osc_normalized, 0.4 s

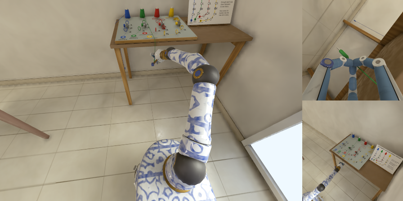R 843 18 650, 81 27 -52, 50 16 85, 0, tips 0 -6 135, 7 4 135, -6 4 136. Base. Head -6 51. Camera 15 142 1125, 62 -7 -78, -11 -99 0

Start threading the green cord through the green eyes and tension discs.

[-0.050, -0.001, 0.025, -0.011, 0.029, -0.021, 0.99, 0.000, 0.000, 0.000, 0.000, 0.000, 0.000, 0.000, 0.000, 0.000, 0.000, 0.000, 0.000, 0.000, 0.000]
